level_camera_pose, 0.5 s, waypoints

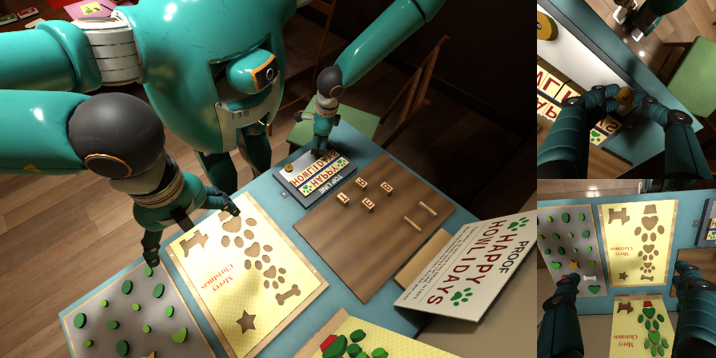R -133 399 150, 0 100 0, 78 0 63, 126, tips 0 -75 146, 12 74 147, -12 74 147. L 139 630 515, -1 100 0, 18 0 98, 17, tips 0 17 145, 12 -17 147, -12 -17 147. Base. Camera 664, -2 85 53, 100 3 0
R467600287500600500578500563126t500500500i500500500m500500500 L535657379499600500518500598017t500500500i500500500m500500500 B500500500

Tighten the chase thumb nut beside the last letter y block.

R467600287500600500578500562126 L535657379499600500587501550002t500493498i500506498m500505498
